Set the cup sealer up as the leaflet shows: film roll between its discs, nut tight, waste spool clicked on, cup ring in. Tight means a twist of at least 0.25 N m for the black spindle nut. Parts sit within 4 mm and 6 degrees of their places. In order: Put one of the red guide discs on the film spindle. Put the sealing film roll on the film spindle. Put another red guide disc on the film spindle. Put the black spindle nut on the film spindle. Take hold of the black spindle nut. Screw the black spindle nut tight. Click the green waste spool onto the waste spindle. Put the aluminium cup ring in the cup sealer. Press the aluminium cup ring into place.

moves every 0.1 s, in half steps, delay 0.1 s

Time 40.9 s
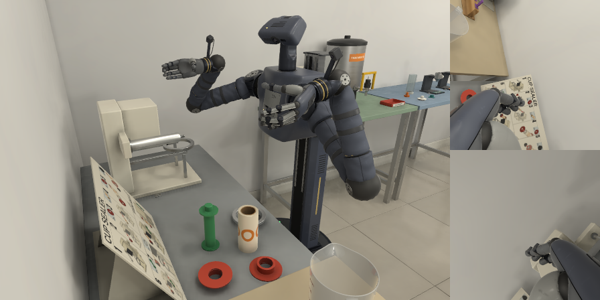C524 R456541545483501402402502517096t515488623i521606624m504606625r487607622l472604602e459600633 L525549446401497512513457589096t515512623i521394624m504394625r487393622l472396602e599615447

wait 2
Li501500500r500511501l500502501
Li502500500m501500500r500542494l502524507
Li502500500m502500500r502563467l506554496
Lr503549448l507560468
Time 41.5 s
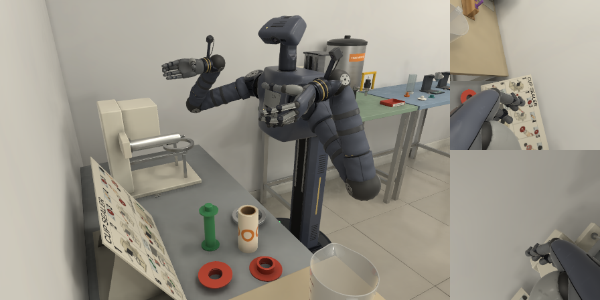C524 R456541545483501402402502517096t515488623i521606624m504606625r487607622l472604602e459600633 L525549446401497512513457589096t515512623i523395624m505394625r487425619l473413608e599615447

Ll505536455
Ll501509466
Ll500499485
Lr500499495
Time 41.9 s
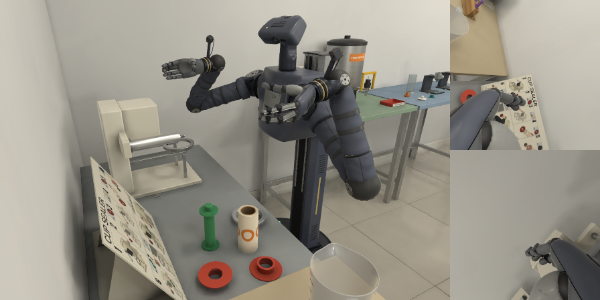C524 R456541545483501402402502517096t515488623i521606624m504606625r487607622l472604602e459600633 L525549446401497512513457589096t515512623i523394624m506394625r490461571l479462565e599615447

L496502499499502498500l500500497
L488506496499504496500r500500498
L473512491496506495500r500500499
L459518485492510490500
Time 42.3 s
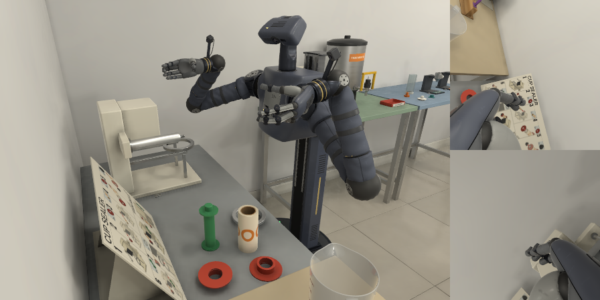C524 R456541545483501402402502517096t515488623i521606624m504606625r487607622l472604602e459600633 L523550445401499514514457589096t515512623i523394624m506394625r490460567l478461559e599614447

L441528479491514486500
L429536475488518483500
L422546473486520479500
L420556472486520478500
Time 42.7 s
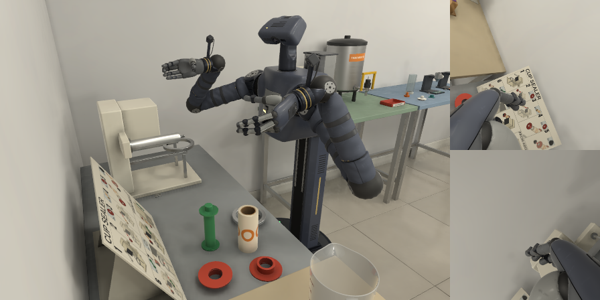C524 R456541545483501402402502517096t515488623i521606624m504606625r487607622l472604602e459600633 L511555441403509524519462590096t515512623i523394624m506394625r490460566l478461559e600613447

L424562472484518478500
L429568475484516480500e508466487
L434574477484514480500
L441578477482514479500
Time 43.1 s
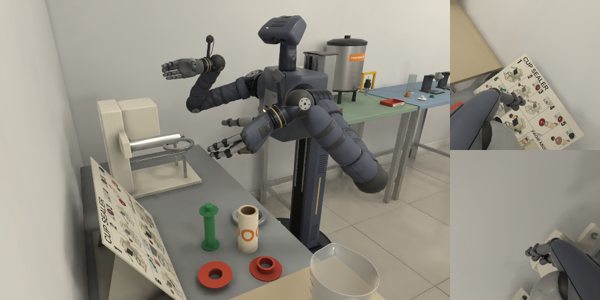C524 R456541545483501402402502517096t515488623i521606624m504606625r487607622l472604602e459600633 L493572435412530536527469591096t515512623i523394624m506394625r490460566l478461559e601606444

L447580477482514481500
L452582479482512481500
L460574483485510482500
L469560486488508485500
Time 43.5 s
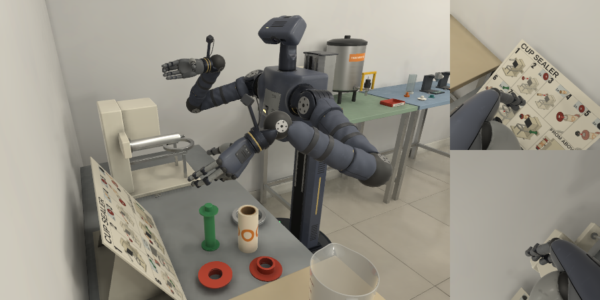C524 R456541545483501402402502517096t515488623i521606624m504606625r487607622l472604602e459600633 L482590431422548540533477592096t515512623i523394624m506394625r490460566l478461559e600599440

L478542491490506491500
L485526495494504494500
L493514498497502497500
hold
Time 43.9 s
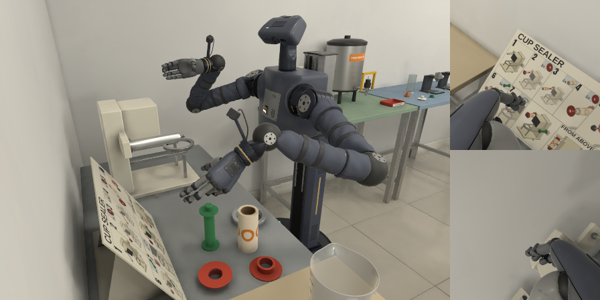C524 R456541545483501402402502517096t515488623i521606624m504606625r487607622l472604602e459600633 L478599429427555540535480591096t515512623i523394624m506394625r490460566l478461559e597597439

hold
L500500500
R500494500 L500494500e499488498
R500480500e500480500 L500480500e501474497
R501464502e500464500 L500462500e499462498
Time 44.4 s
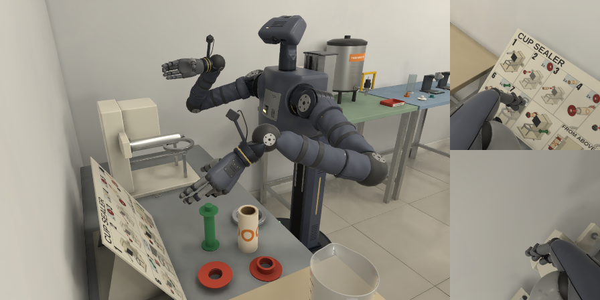C524 R456541545483501402402502517096t515488623i521606624m504606625r487607622l472604602e459599633 L477599429427555540535480591096t515512623i523394624m506394625r490460566l478461559e597597439

R501454502e499456496 L501452502e497456499
R501452502e496454495 L501452502e497456499
R500458500e499458496 L500460500e497462499
R500470500e503468503 L500470500e501466502
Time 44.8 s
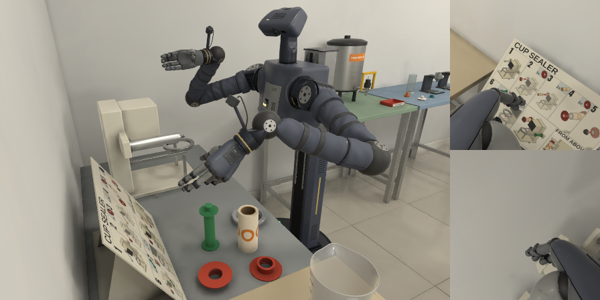C524 R456531545483501402402502517096t515488623i521606624m504606625r487607622l472604602e459590632 L477589429427555540535480592096t515512623i523394624m506394625r490460566l478461559e597588438

R500484500e505482507 L500484500e503476503
hold
hold
hold
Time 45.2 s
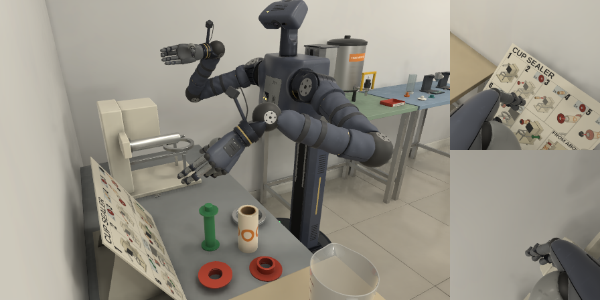C524 R456527545483501402402502517096t515488623i521606624m504606625r487607622l472604602e459586633 L477585429427555540535480591096t515512623i523394624m506394625r490460566l478461559e597583439

hold
hold
B500500509
B500500525
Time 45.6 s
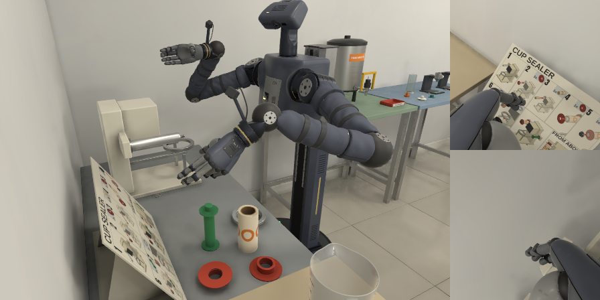C524 R456527545483501402402502517096t515488623i521606624m504606625r487607622l472604602e459586633 L477585429427555540535480591096t515512623i523394624m506394625r490460566l478461559e597583439

R501500497 L503500497 B500500542
R504500494 B500500555
L505500496 B500500562
B500500562
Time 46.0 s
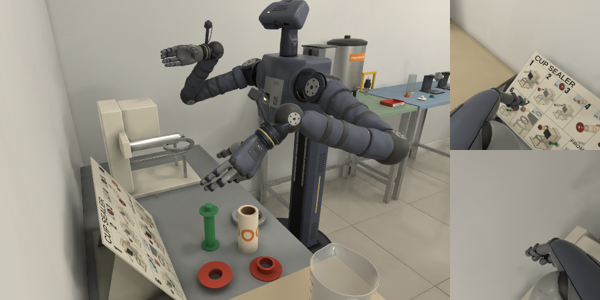C524 R460527532494501400400502506096t515488623i521606624m504606625r487607622l472604602e453586620 L495585419423555532525480595096t515512623i523394624m506394625r490460566l478461559e612583442

B500500556
B500500544
L499500503 B500500527
L497500503
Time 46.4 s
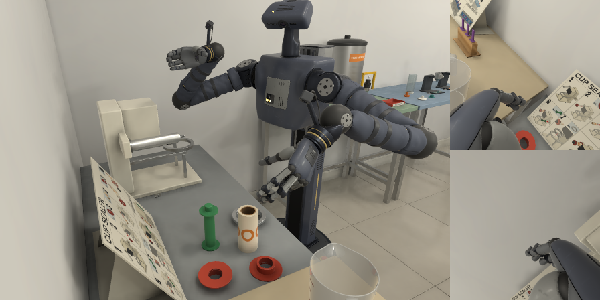C524 R468527514509501400400502491096t515488623i521606624m504606625r487607622l472604602e447586598 L520585408419555519510480598096t515512623i523394624m506394625r490460566l478461559e634583451

R497500503 L494498502
L494498502
hold
hold
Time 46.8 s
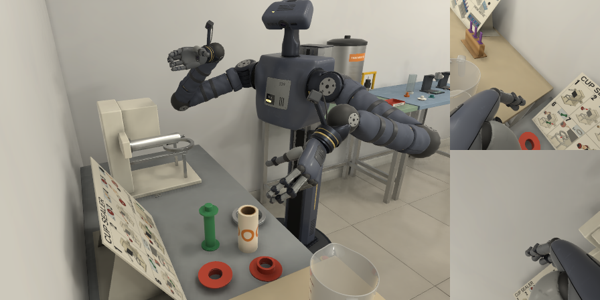C524 R470527512512501401401502488096t515488623i521606624m504606625r487607622l472604602e447586596 L525585407418555517507480598096t515512623i523394624m506394625r490460566l478461559e636583452

L495502498497502499500
L485506499495504498500
L471512496492508495500
L459522493490512491500
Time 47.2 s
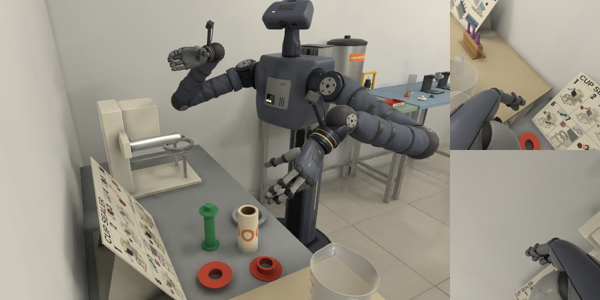C524 R470527512512501401401502488096t515488623i521606624m504606625r487607622l472604602e447586597 L523586407419556517508482598096t515512623i523394624m506394625r490460566l478461559e634584451

L449534489486516486500
L440546486483518483500
L436556487484522480500
L438566488486524479500
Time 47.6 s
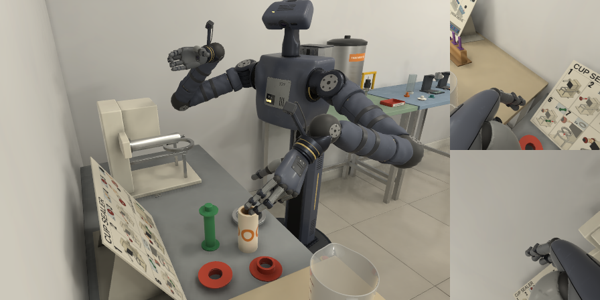C524 R470527512512501401401502488096t515488623i521606624m504606625r487607622l472604602e447586597 L514592405426564520516489598096t515512623i523394624m506394625r490460566l478461559e622590448

L447574487486524479500
L452582490486524479500
L459588492487526481500
L464592496486526486500
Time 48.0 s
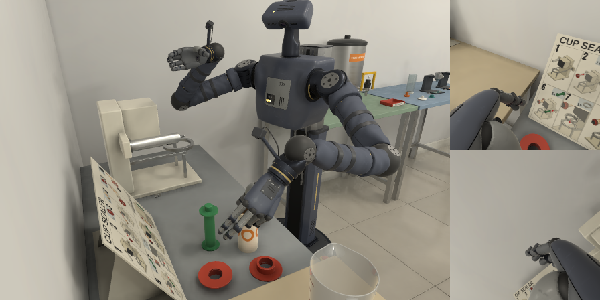C524 R470527512512501401401502488096t515488623i521606624m504606625r487607622l472604602e447586596 L501610402444579525535495593096t515512623i523394624m506394625r490460566l478461559e607595446

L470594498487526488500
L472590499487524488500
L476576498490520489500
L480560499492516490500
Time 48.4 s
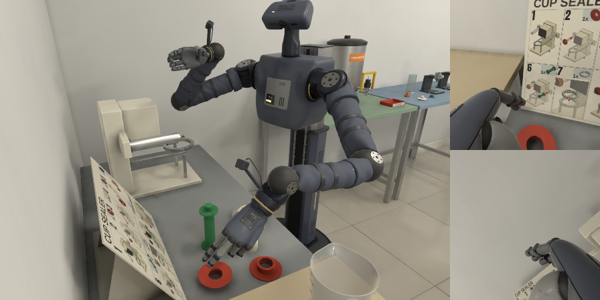C524 R470527512512501401401502488096t515488623i521606624m504606625r487607622l472604602e447586597 L495628401456586527551499586096t515512623i523394624m506394625r490460566l478461559e597600448

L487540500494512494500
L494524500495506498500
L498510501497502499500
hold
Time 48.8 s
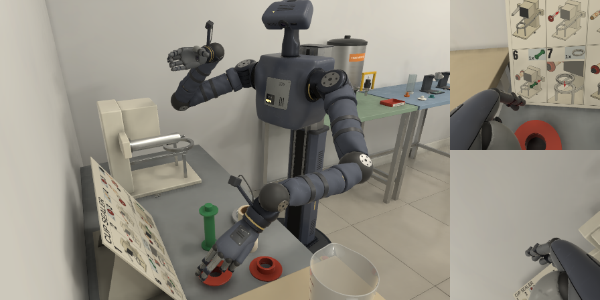C524 R469527512512501401401502488096t515488623i521606624m504606625r487607622l472604602e447586597 L491640401465590527561500579096t515512623i523394624m506394625r490460566l478461559e592602449

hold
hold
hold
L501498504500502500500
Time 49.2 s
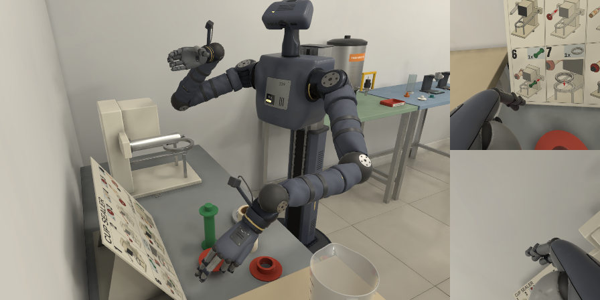C524 R470527512512501401401502488096t515488623i521606624m504606625r487607622l472604602e447586597 L491641401466590527561500579096t515512623i523394624m506394625r490460566l478461559e592602449

L499498509500506500500
L498500518500510500500
L497500527500516500500
L498500535500520500500
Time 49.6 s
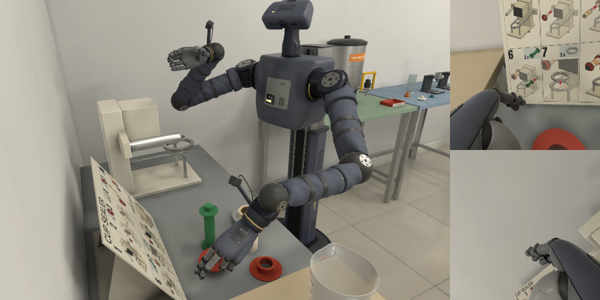C524 R470527512512501401401502488096t515488623i521606624m504606625r487607622l472604602e447586597 L491641403467590528565500576096t515512623i523394624m506394625r490460566l478461559e592602449

L497500539502522499500
L497500537502520499500
L494500532501518502500
L497500522500512500500
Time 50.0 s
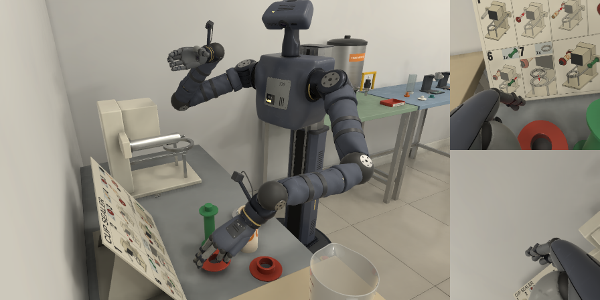C524 R470527512512501401401502488096t515488623i521606624m504606625r487607622l472604602e447586597 L490641410471590533574500567096t515512623i523394624m506394625r490460566l478461559e593602449

L498498513500508500500
hold
hold
L500500500
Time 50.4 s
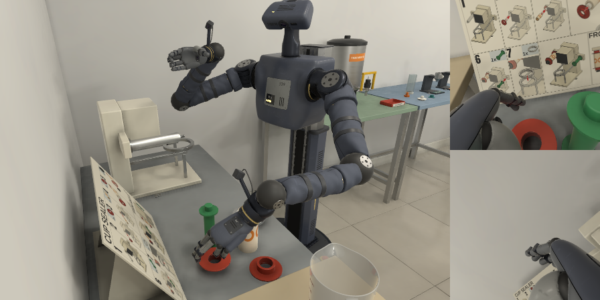C524 R470527512512501401401502488096t515488623i521606624m504606625r487607622l472604602e447586597 L490641415474590535580500560096t515512623i523394624m506394625r490460566l478461559e593603450

hold
L500502500
L500508500
L500516500
L501530502e499504503
L501540502
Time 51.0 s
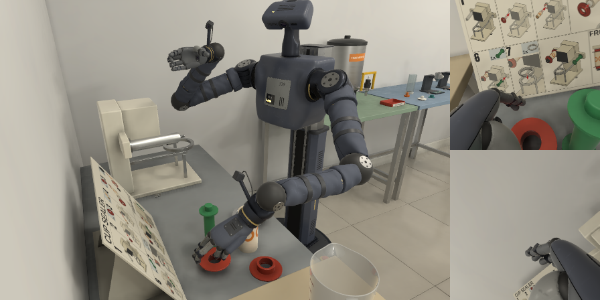C524 R470527512512501401401502488096t515488623i521606624m504606625r487607622l472604602e447586597 L490643415473590535580500560096t515512623i523394624m506394625r490460566l478461559e592603450

L502540499
L502536499
L500526500
L500514500
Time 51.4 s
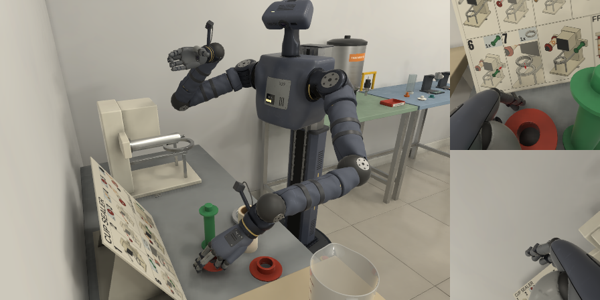C524 R470527512512501401401502488096t515488623i521606624m504606625r487607622l472604602e447586597 L490651415473590535580500560096t515512623i523394624m506394625r490460566l478461559e592605451

L500504500
hold
L500502500t500496501i500507501m500504500
Li500508501m500505500
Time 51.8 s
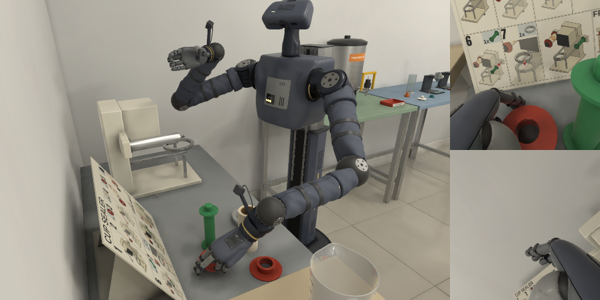C524 R470527512512501401401502488096t515488623i521606624m504606625r487607622l472604602e447586597 L490653415473590535580500560096t515512623i523394624m506394625r490460566l478461559e591606452

Lt500496501i500507500m500505500
Lt500493500i501505500m500506500
Lt500494500i501506500m500506500
Lt500495500i500506500m499506500
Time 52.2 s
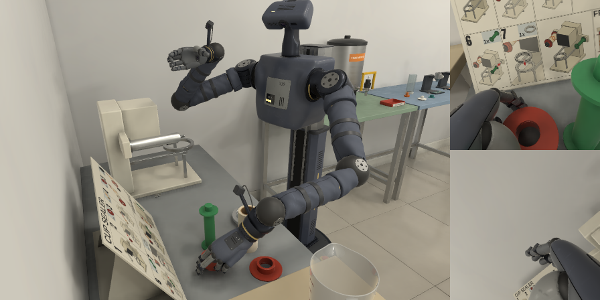C524 R470527512512501401401502488096t515488623i521606624m504606625r487607622l472604602e447586597 L490653415473590535580500560088t515505624i524405625m507399625r490460566l478461559e591606452

Lt500501500i500501500m499506500
Lm499506501
Lm500506501
Lm500506501
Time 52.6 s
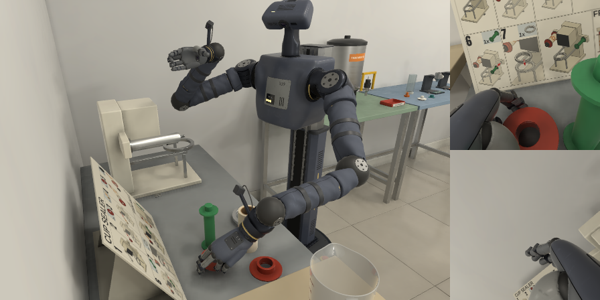C524 R470527512512501401401502488096t515488623i521606624m504606625r487607622l472604602e447586597 L490653415473590535580500560086t515506624i524406625m507404625r490460566l478461559e591606452

hold
Lm499505500
Lm499505500
Lm499505500
Lm499505500
Lm499505500
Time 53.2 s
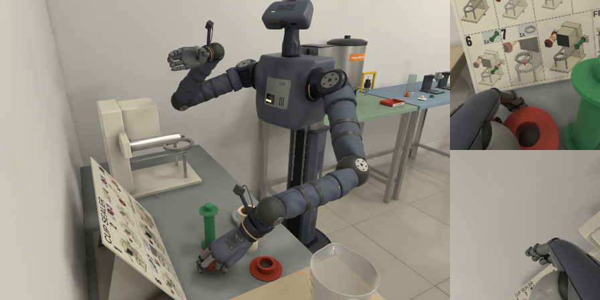C524 R470527512512501401401502488096t515488623i521606624m504606625r487607622l472604602e447586597 L490653415473590535580501560083t515506624i524405625m507410625r490460566l478461559e591606452

Lm500505500
Lm500505500
Lm500505500
Lt500490502i499505501m499503500
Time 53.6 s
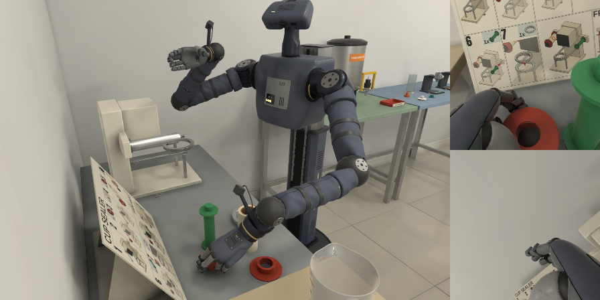C524 R470527512512501401401502488096t515488623i521606624m504606625r487607622l472604602e447586597 L490653415473590535580501560082t515506624i524406625m507413625r490460566l478461559e591606452

Lt501472502i499514501m499511499r500499498l501499498
Lt502456497i499522500m499519496r500500497
Lt503453494i498527499m499521495r500500497l501499497
Lt503454494i498528499r500500497
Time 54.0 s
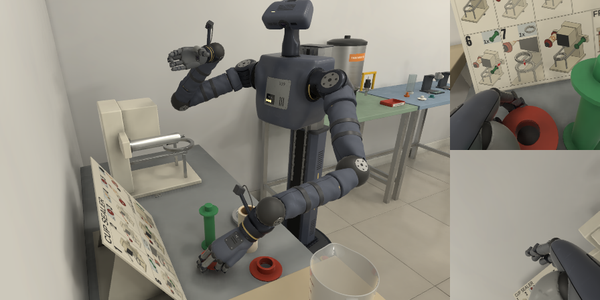C524 R470527512512501401401502488096t515488623i521606624m504606625r487607622l472604602e447586597 L490653415473590535580500560075t515501625i524406625m506416625r490459565l479461558e591606452

Lt503455493i497529498m500514497r500500497l500500498
Li497528498m500513498r500500497l500500498
Lr500500497l500500498
hold
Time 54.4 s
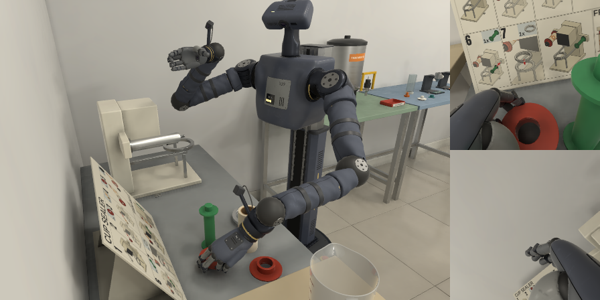C524 R470527512512501401401502488096t515488623i521606624m504606625r487607622l472604602e447586597 L490653415473590535580500560068t514499625i525409625m506422623r490460561l479460555e591606452

L500496500t505455493i497526499r500499497l500499498
L500490500
L500478500
L502466499498500501500r499499499l500499499
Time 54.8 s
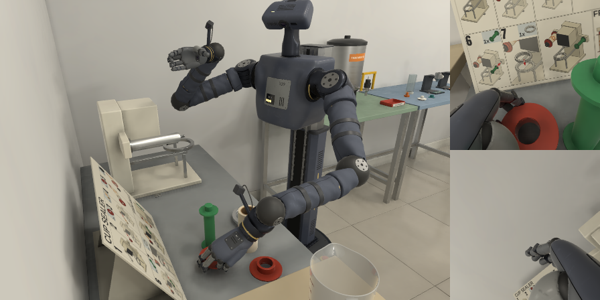C524 R470527512512501401401502488096t515488623i521606624m504606625r487607622l472604602e447586597 L490653415474590535580500560068t514499625i524409625m506422623r490459558l479459553e592606452

L504454501495504504500
L510446498492506507500
L516440496485510512500r500499499l500500499
L518436498482512515500
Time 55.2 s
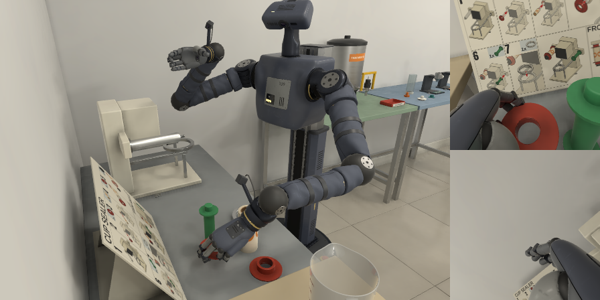C524 R469527512512501401401502488096t515488623i521606624m504606625r487607622l472604602e447586597 L491643415472590532581504559068t515499624i524409625m506422623r490458557l478458552e595603450

L523432498478514516500
L525432497475516520500
L526432497475518520500
L526434497475518520500
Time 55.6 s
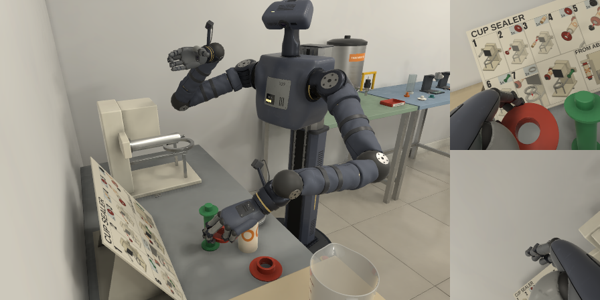C524 R470527512512501401401502488096t515488623i521606624m504606625r487607622l472604602e447586597 L495628413463591520585524547068t515499624i524409625m505422623r490457556l478458551e605600449

L526432495475516520500
L526434497475516520500
L525440504475518520500e537486502
L520448514475518520500t503455494m501512499
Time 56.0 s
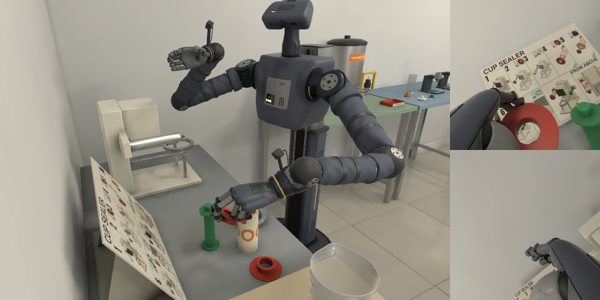C524 R470527512512501401401502488096t515488623i521606624m504606625r487607622l472604602e447586597 L501614412452587508585544530068t515499624i524409625m505422623r490457556l478458551e614597449

L512460532478520521500
L506474551480522520500
L499490573480522520500
L494502589480524520500
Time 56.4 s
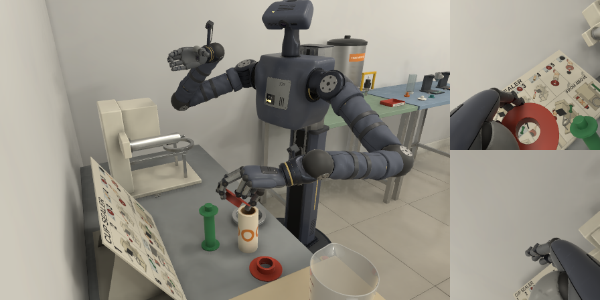C524 R470527512512501401401502488096t515488623i521606624m504606625r487607622l472604602e447586597 L503605417441581501580559511068t514499625i524409625m506422624r490457556l478458551e621598451

L490510597481524518500
L487512600481524518500
L488512602482524519500
L488514602482526519500
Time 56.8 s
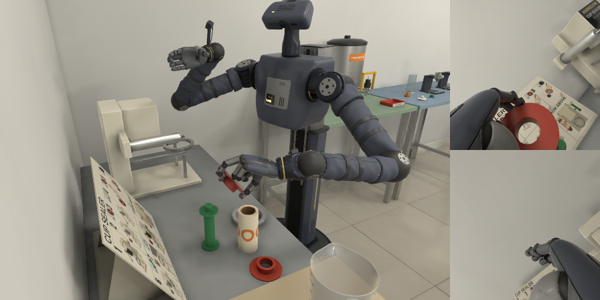C524 R470527512512501401401502488096t515488623i521606624m504606625r487607622l472604602e447586597 L501605439429570501569570484068t514499624i524409625m506422624r490457556l478458551e624607459

L488514602481526518500e489548540
L487512600481524518500e486544539
L487512600482526519500e483544542
L487512600480526520500
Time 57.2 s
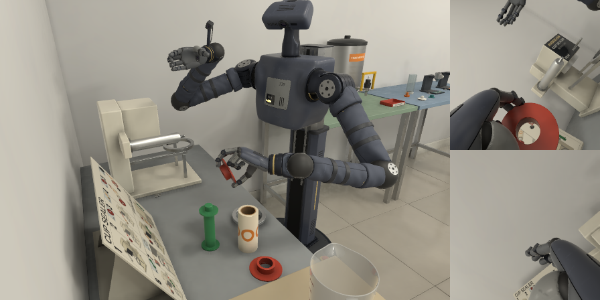C524 R470527512512501401401502488096t515488623i521606624m504606625r487607622l472604602e447586597 L498608459421561504556575464068t514499624i524409625m506422624r490457556l478458551e622618468

L484508597478522516500
L478504591477518513500
L470496583474512511500
L463490575471506508500
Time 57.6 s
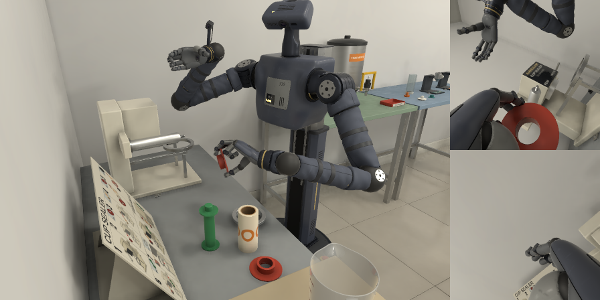C524 R470527512512501401401502488096t515488623i521606624m504606625r487607622l472604602e447586597 L494609483414551510537573442068t514499624i524409625m506422624r490457556l478458551e616625475

L456482567469500503500t505455494
L452476562467496501500
L449472559467494501500
L446470558466492500500
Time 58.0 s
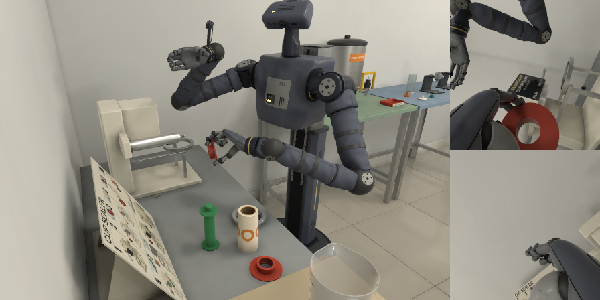C524 R470527512512501401401502488096t515488623i521606624m504606625r487607622l472604602e447586597 L486607496413549501533560427068t515499625i524409625m506422624r490457556l478458551e606626472

L448472555466490500500
L451474552467492501500e405518543
L458478543472494499500
L467482533478494499500
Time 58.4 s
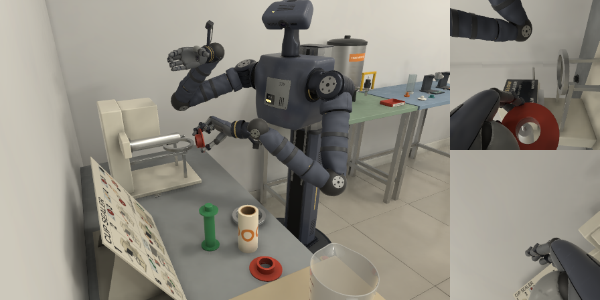C524 R469527512512501401401502488096t515488623i521606624m504606625r487607622l472604602e447586596 L474601508413546483538540416068t515499625i524409625m506422624r490457556l478458551e585630479

L478488523485496501500
L488492513490498502500
L496498506
hold
